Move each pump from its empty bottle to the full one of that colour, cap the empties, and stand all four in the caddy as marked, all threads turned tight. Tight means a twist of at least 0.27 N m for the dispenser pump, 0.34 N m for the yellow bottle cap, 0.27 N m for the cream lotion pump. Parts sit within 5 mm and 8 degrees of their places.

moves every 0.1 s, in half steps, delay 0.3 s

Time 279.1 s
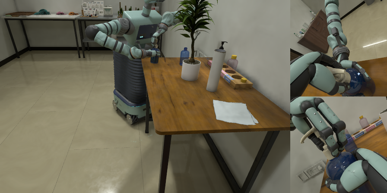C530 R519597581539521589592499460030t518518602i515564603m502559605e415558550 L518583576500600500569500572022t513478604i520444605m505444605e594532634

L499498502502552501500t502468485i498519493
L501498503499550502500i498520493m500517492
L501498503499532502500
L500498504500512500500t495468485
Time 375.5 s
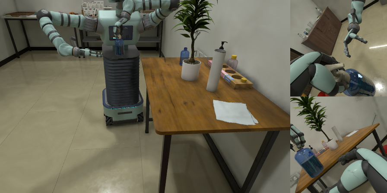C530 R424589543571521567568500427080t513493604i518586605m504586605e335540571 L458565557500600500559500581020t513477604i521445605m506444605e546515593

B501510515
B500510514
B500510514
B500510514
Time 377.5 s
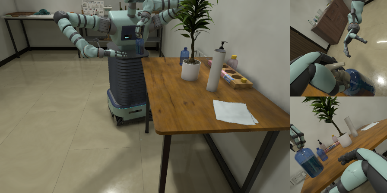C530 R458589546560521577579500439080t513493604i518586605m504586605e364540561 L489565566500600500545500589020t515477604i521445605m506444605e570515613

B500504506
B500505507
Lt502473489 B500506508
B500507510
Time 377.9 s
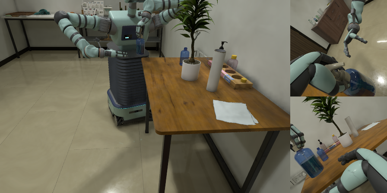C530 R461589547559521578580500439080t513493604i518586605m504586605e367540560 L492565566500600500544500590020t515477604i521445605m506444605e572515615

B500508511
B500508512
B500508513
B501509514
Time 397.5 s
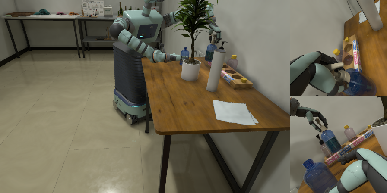C530 R560596556555521581583500444079t513493604i518584606m504586605e453552542 L608568551500600500436500577020t512477604i521444605m505444605e601524645

L517496521500496500500 B499501489
L519496522500496500500 B499501488
L521494522500494500500 B499501487
L524494524501494498500 B499501487
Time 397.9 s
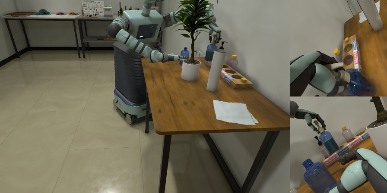C530 R557596554557521580581500442079t513493604i518584606m504586605e449552543 L608568551500600500436500577020t512477604i521444605m505444605e602524645

L524496526501494498500 B499501486
L525496527500494500500 B498501484
L527494527500494500500 B498502484
L528494530500494500500 B498502483
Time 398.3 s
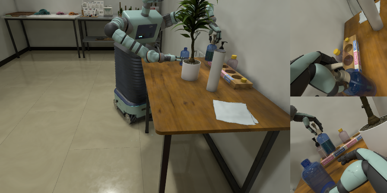C530 R552596552560521577579500439079t513493604i518584606m504586605e444552545 L609568551500600500436500577020t512477604i521444605m505444605e603524644

L532496532500492500500 B498502482
L532496532500492500500 B498502482
L531494534500492500500 B498502481
L533496534500492500500 B498502480
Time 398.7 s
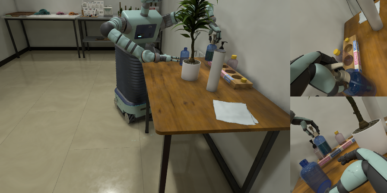C530 R545596549564521574576500434079t513493604i518584606m504586605e436553548 L608568551500600500436500577020t512477604i521444605m505444605e605524644

L535494535500492500500e511498525 B498502479
L535494535500492500500 B498502479
L534494537500490500500 B498502479
L536494538500490500500 B498502478
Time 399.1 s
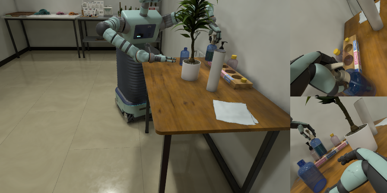C530 R537596546568521570571500430079t513493604i518584606m504586605e428553552 L609568551500600500436500577020t512477604i521444605m505444605e606523644

L539496539502492501500 B498502477
L539496539503492499500t505473489m499514494 B497502477
L539494539501490498500 B497502477
L539494539500490500500 B498502477
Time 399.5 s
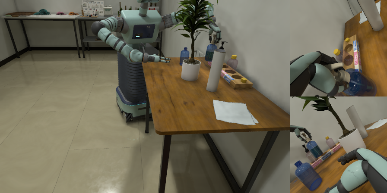C530 R528596544573521565566500425079t513493604i518584606m504586605e420553557 L608568551500600500436500577020t512477604i521444605m505444605e608524644

L539496539500490500500 B498503476
L539496539500490500500 B497503476
L541494540500490500500 B497502476
L540494542500490500500 B498502475
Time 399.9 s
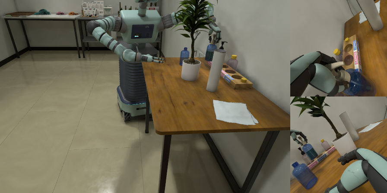C530 R518596542578521560561500421079t513493604i518584606m504586605e411553563 L608568551500600500436500577020t514477604i520444605m505444605e609525644

L539494541501490498500 B498503475
L539496539501490498500t502473489 B497503476
L541496540500492500500 B497502476
L540494542500492500500 B498502476
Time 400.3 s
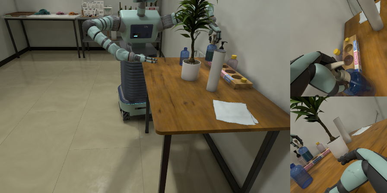C530 R507596540582521553555500416079t513493604i518584606m504586605e402553570 L608568551500600500436500577020t514477604i520444605m505444605e610526643

R497496503 L539494541502490501500 B498502476
L540496538502490501500 B497502476
L539494539500490500500 B497503476
L539492541500490500500 B498503477
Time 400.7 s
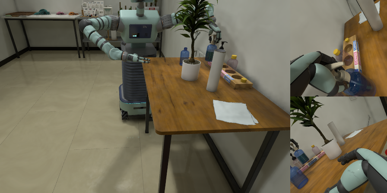C530 R497596540586521547548500412079t513493604i518584606m504586605e394553577 L608568551500600500436500577020t513477604i520444605m504444605e610528643

L539494539501490498500 B498502477
L537496536501492498500 B498502477
L535494535500492500500 B498502478
L536494538500490500500 B498502478
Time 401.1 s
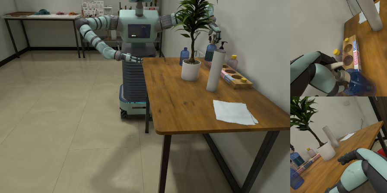C530 R487596541589521541542500409079t513493604i518584606m504586605e387553585 L608568551500600500436500577020t513477604i520444605m504444605e610530643

L536494538500490500500 B498502479
L535494535500492500500 B497502479
L534496533501492498500t501473489 B497502480
L531494534501492498500 B498502481
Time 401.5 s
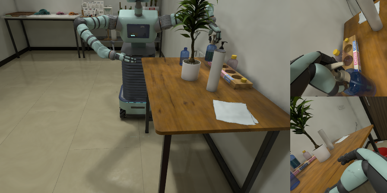C530 R477596541592521534535500406079t513493604i518584606m504586605e381553593 L608568551500600500436500577020t513477604i520444605m504444605e610532643

L530494531500492500500 B499502481
L529496528500494500500 B498502482
L527496527500494500500 B498502483
L526492531500492500500 B498502483
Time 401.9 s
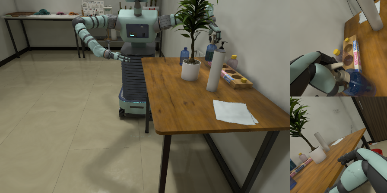C530 R468596543594521529529500404079t513493604i518584606m504586605e376553600 L608568551500600500436500577020t512477604i520444605m504444605e610534642

L525494528500494500500e505512513 B498501484
L524496526501494498500 B499501486
L521494522501494498500 B499501486
L522496521500496500500 B499501487
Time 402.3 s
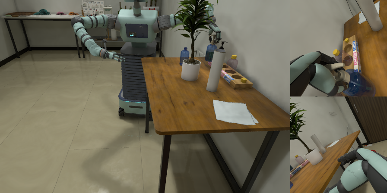C530 R461596545595521524524500403079t513493604i518584606m504586605e372553606 L608568551500600500436500577020t511477604i520444605m504444605e609537642

L519494522500496500500 B499502488
L517494521500496500500 B499501489
L516494518500496500500 B499501490
L512492516500496500500t504473489 B499501491
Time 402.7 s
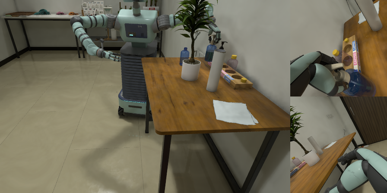C530 R455596546596521520520500402079t513493604i518584606m504586605e369553611 L608568550500600500437500577020t511477604i520444605m504444605e608539641

L511494514500496500500 B499501492
L510496513 B499501493
L508496512500498500500 B499500494
L507494510 B499500496
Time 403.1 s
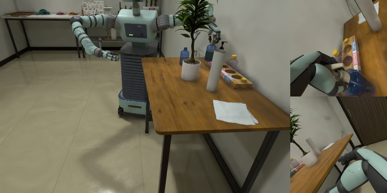C530 R451596547596521517517500401079t513493604i518584606m504586605e367553615 L608568550500600500437500577020t511476604i520444605m504444605e608540641

L505492509500498500500 B500501497
L504494506 B500500497
L501496503
hold
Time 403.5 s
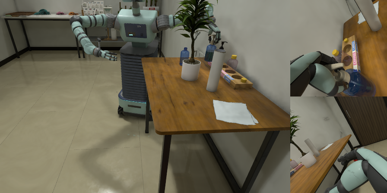C530 R449596548597521515515500401079t513493604i518584606m504586605e366553617 L607568550500600500437500577020t511477604i520444605m504444605e608541641

hold
hold
L522494490500494500500
L547494477500490500500
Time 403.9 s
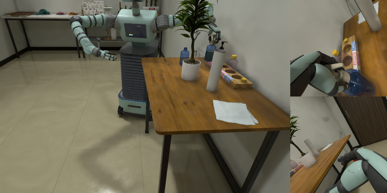C530 R448596548597521515515500401079t513493604i518584606m504586605e366553617 L607568550500600500437500577020t511477604i520444605m504444605e607541641

L561496472500486500500t505473489i497517494
L566496470498486499500
L564494480499490497500
L558492493499494497500
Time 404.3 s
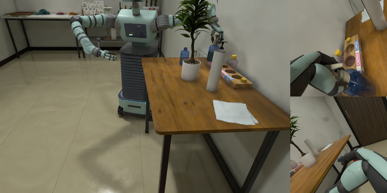C530 R449596548597521515515500401079t513493604i518584606m504586605e366553617 L614568547499600501433499574020t511477604i520444605m504444605e606539637

L548492501
L537494506
L520494504
L505494502
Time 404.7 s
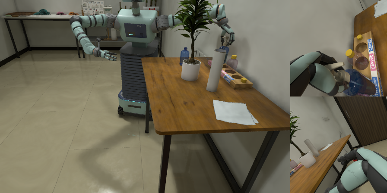C530 R449596548597521515515500401079t513493604i518584606m504586605e366553617 L628568542499600501428499569020t513477604i520444605m504444605e605537633

hold
hold
hold
hold
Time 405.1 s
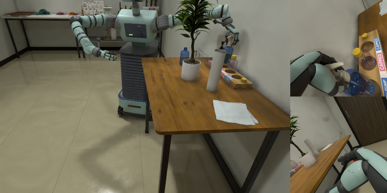C530 R449596548597521515515500401079t513493604i518584606m504586605e366553617 L632568543500600500428499569020t513477604i520444605m504444605e605537633

L497494503
L494492504
hold
hold
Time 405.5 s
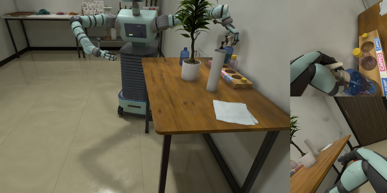C530 R449596548597521515515500401079t513493604i518584606m504586605e366553617 L632568543500600500428500569020t513477604i520444605m504444605e605537633

hold
hold
L497506501t502473489m501514494
L496516500
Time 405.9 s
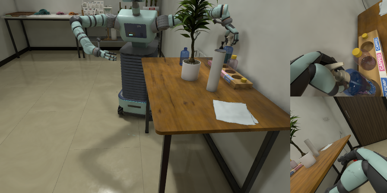C530 R449596548597521515515500401079t513493604i518584606m504586605e366553617 L632568543500600500428500569020t513477604i520444605m504444605e605537633

L497520503
L497522503
L497522503i497516495m499513495
L498522504
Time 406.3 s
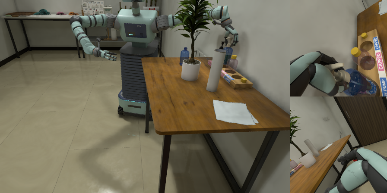C530 R449596548597521515515500401079t513493604i518584606m504586605e366553617 L631571542500600500428500569020t512477604i520444605m506444605e605537633

L498520504
L497520503
L497524503t506473489m499514494
L494528504t506473489i499515495m498515494e502508496
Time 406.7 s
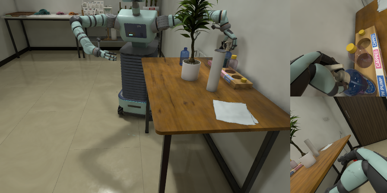C530 R448596549597521515515500401079t513493604i518584606m504586605e366553617 L631577543500600500428500569021t510477604i519444605m507443605e606537634

L495528502e502510496
hold
hold
hold
